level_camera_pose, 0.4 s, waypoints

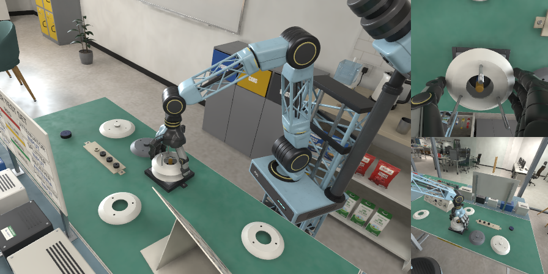R -55 752 880, 1 100 -1, -74 1 67, 145, tips 0 -84 177, 30 78 179, 0 84 178, -30 78 179. Base. Camera 826, 7 57 82, 99 -12 0
R486688470501600499426501567145t500500500i500500500m500500500r500500500 B500500500

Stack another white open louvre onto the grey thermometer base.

R486692470500600500426500567131t500513504i500495501m500489503r500496501
